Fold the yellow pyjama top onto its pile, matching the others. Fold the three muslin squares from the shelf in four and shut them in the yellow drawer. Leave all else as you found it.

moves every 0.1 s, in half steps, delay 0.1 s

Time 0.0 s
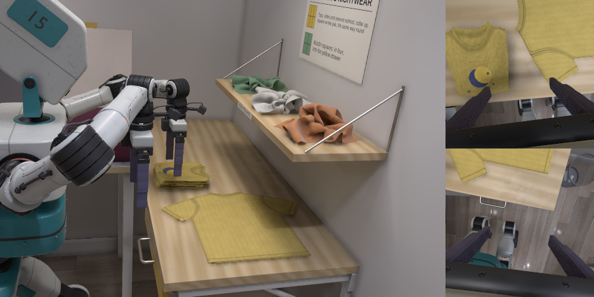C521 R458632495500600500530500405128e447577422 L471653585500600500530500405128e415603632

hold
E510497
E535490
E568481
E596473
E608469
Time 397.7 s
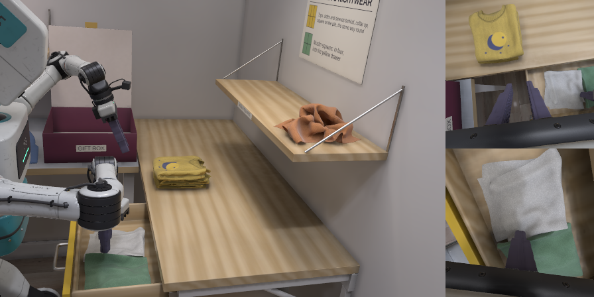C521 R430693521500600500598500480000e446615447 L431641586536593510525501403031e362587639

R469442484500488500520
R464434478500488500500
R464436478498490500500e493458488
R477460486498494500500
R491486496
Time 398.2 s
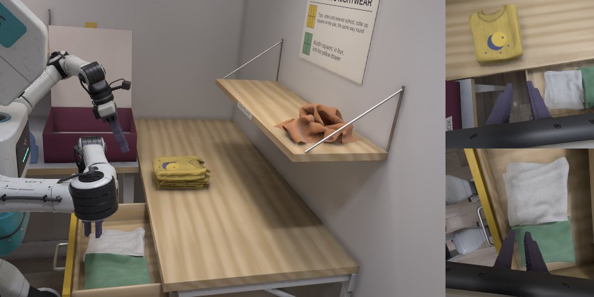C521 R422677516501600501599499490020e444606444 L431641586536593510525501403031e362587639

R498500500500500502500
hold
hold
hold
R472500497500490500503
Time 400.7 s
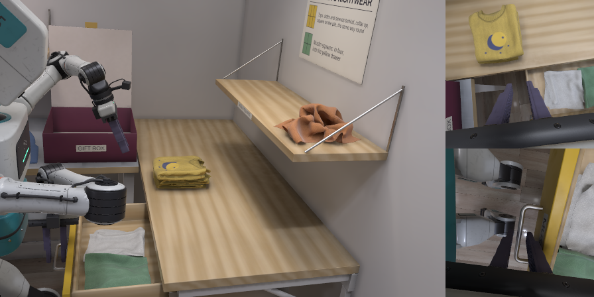C521 R397703514499600500597501526028e447621459 L431641586536593510525501403031e362587639

hold
hold
R500500500500500500495
hold
R500500500500500500494
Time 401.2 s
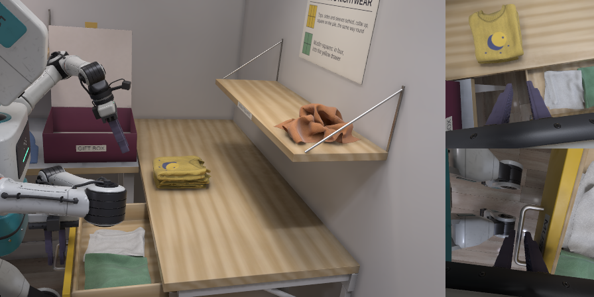C521 R397704514499600500597501526020e447621459 L431641586536593510525501403031e362587639

hold
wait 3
B501500500
B503500500
B505500500
B507500500
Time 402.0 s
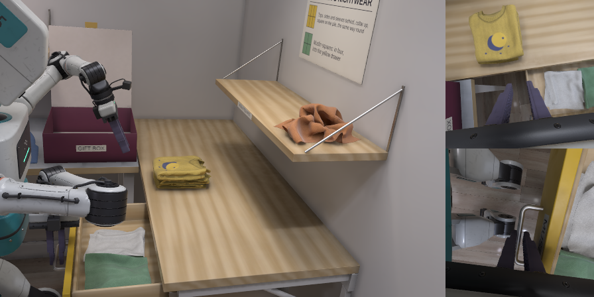C521 R398704514499600500597501526014e448621459 L432641586536593510525501403031e363587639

B508500500
B508500500
B509500500
B510500500
B510500500
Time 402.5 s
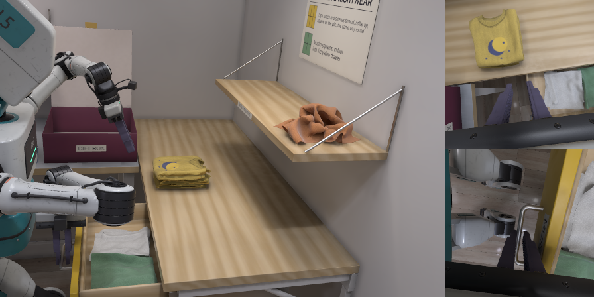C521 R403704515499600500597501526014e452621461 L437641587536593510525501403031e368587641

B510500500
B510500500
R500500500 B509500500
B508500500
B507500500
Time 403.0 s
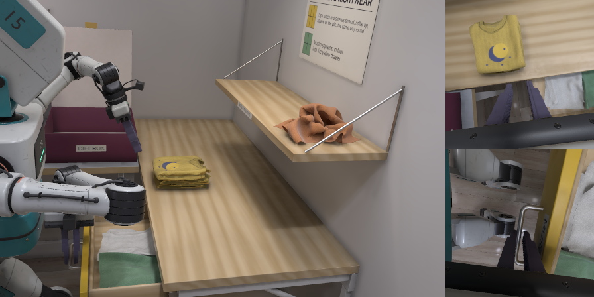C521 R407704516499600500597501526014e457621462 L441641589536593510525501403031e372587642

B506500500
B505500500
B504500500
hold
hold
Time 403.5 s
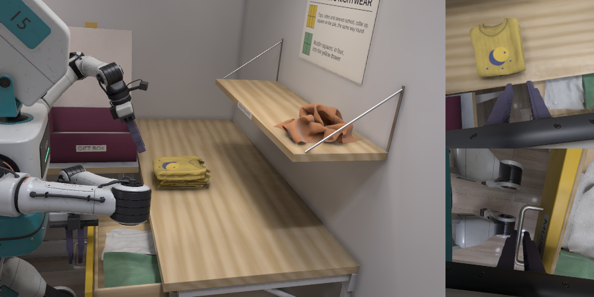C521 R410704517499600500597501526014e460621462 L444641589536593510525501403031e375587643

B501500500
B503500500
B505500500
B506500500
B507500500
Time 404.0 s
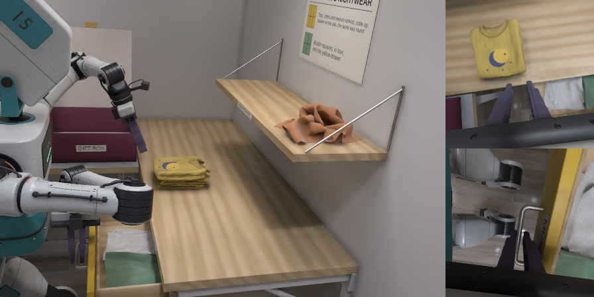C521 R412704517499600500597501526014e461621463 L446641590536593510525501403031e377587643

B508500500
B509500500
B509500500
B510500500
B510500500
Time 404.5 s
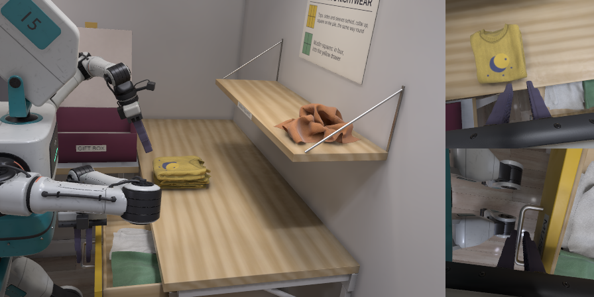C521 R416704519499600500597501526014e466621464 L450641591536593510525501403031e382587644

B510500500
B510500500
B510500500
B509500500
B509500500
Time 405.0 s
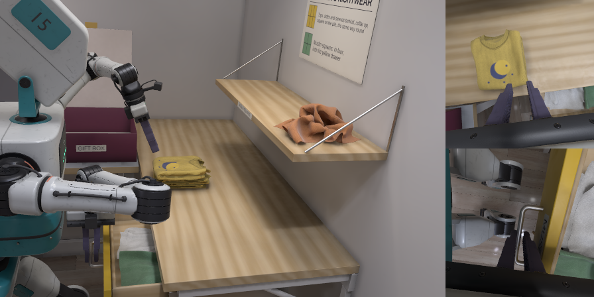C521 R422704520499600500597501526014e471621466 L456641593536593510525501403031e387587646

B508500500
B506500500
B505500500
B504500500
hold
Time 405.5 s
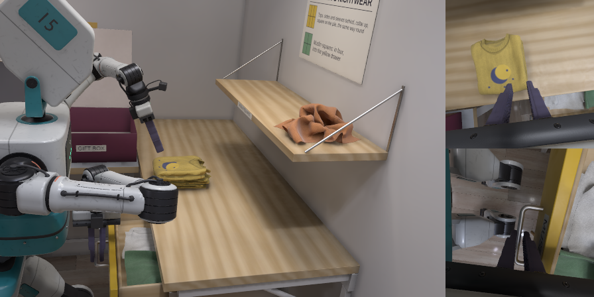C521 R425704521499600500597501526014e475621466 L459641593536593510525501403031e390587647

B501500500
B501500500
B503500500
B505500500
B506500500
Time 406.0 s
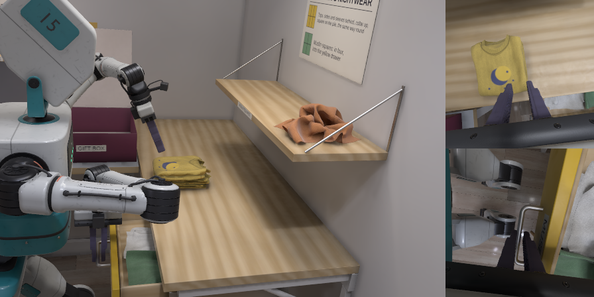C521 R426704521499600500597501526014e475621467 L460641594536593510525501403031e391587647

B507500500
B509500500
B510500500
B510500500
B510500500
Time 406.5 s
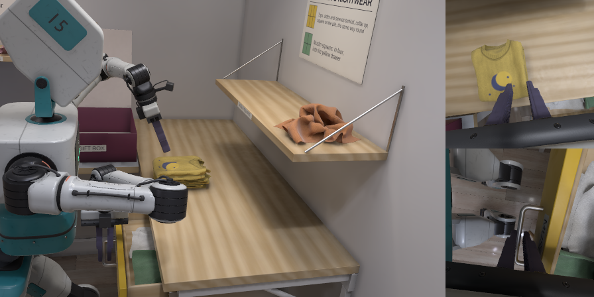C521 R431704523499600500597501526014e481621468 L465641595536593510525501403031e396587648

B509500500
B508500500
B507500500
B506500500
B504500500
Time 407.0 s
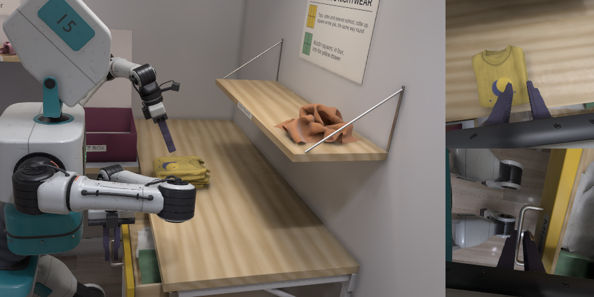C521 R435704524499600500597501526014e484621469 L469641596536593510525501403031e400587649

B502500500
hold
hold
R500500500500500500512
hold
hold
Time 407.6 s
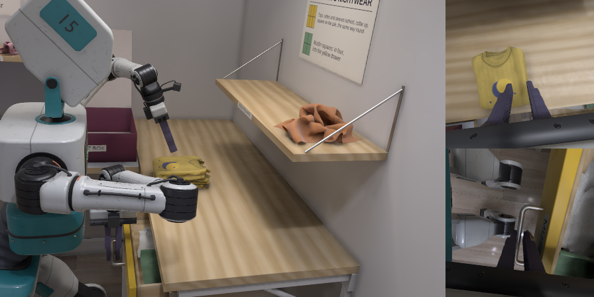C521 R435704524499600500597501526018e485621469 L469641596536593510525501403031e401587649

hold
R500498500
R500484500
R500468498
R500450498
R500438498
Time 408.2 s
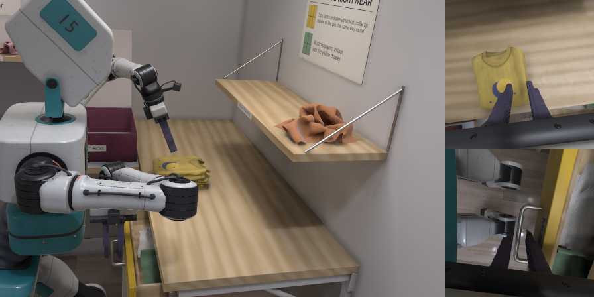C521 R436699524499600500597501526026e485617468 L470641596536593510525501403031e401587649

R500438498500506498500
R503442497500512498503
R507444496500516498500
R510444494501516496504
R512444493501516496500
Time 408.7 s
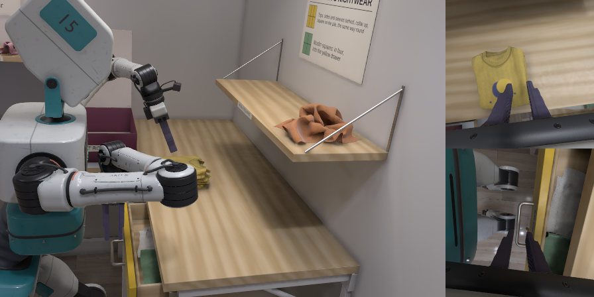C521 R437682523501600501599499516026e484607465 L470641596536593510525501403031e401587649

R517444492501516496500
R525446490503524495500e486458467
R536448489504530491500
R549448486507534489500 L502498499500502498500
R565450482509534490500 L505498495501506494500
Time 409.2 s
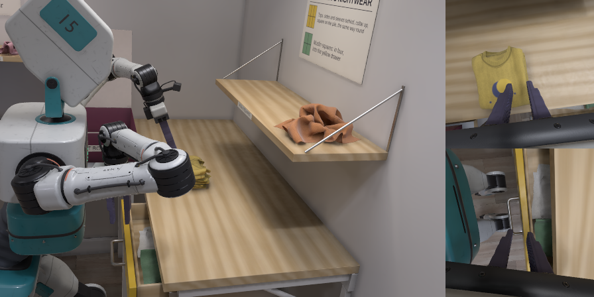C521 R442669520507600503600493498030e481598457 L470641596536593510525501403031e401587649

R576450478509534490500 L509496488500506492500
R584452478507534489500 L512492485500506492500
R590452478507534489500 L518490480501506494500
R593452476507534489500e476490450 L521488474501506494500
R589452475507534487500 L526484470500506492500
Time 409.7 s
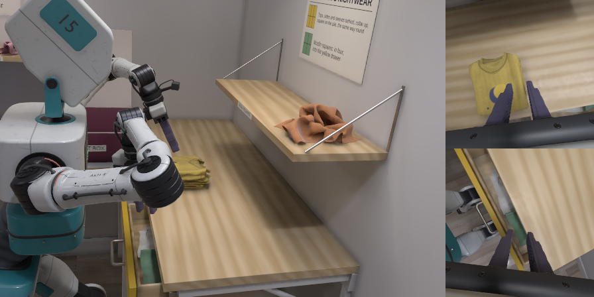C521 R463655515518598507593486465030e476596440 L472639593542590509520500402031e402586649

R584450478507534487500 L529482466500508492500
R581452482509534490500 L535480461500508492500
R577452481513532491500 L538480458500506492500
R575452480515530491500 L541476455500506492500
R575452482515528491500 L544474451500506492500e533476461
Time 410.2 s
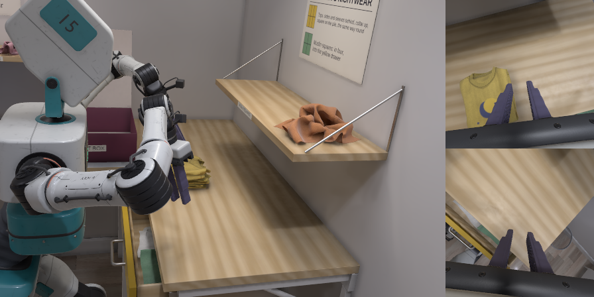C521 R488640509530595509573484434030e470594429 L482634582549587506513499401031e411582641

R575452482515530491500 L546474448500506492500e534474457
R575452482515530491500 L549472445500508492500
R575452480515530491500 L550470443500508492500
R575454480515530491500e494490499 L552470441500506492500
R575454482515530491500e496488501 L555468438500506492500
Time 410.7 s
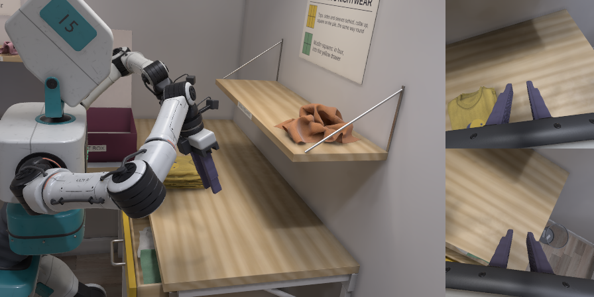C521 R507628504538592512553489416030e469594427 L494627569555584504507499400031e420577631

R575454482515528491500e500488508 L556468436500508492500
R575454482515528491500 L558468436500508492500
R572456484513528491500 L555468438500506492500
R546472489508518494500 L536478458500504494500
R516490496 L512492485
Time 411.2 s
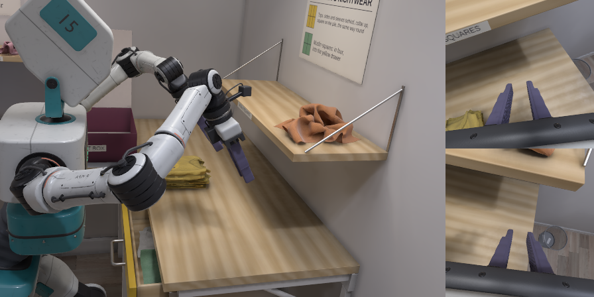C521 R528616500547587513528499404030e469591430 L510618552560580501501500400031e430574615

R502496500500502498500
L500500502500500498500
hold
R498496500 L500496500
R498486500e499484498 L500484500e498482500
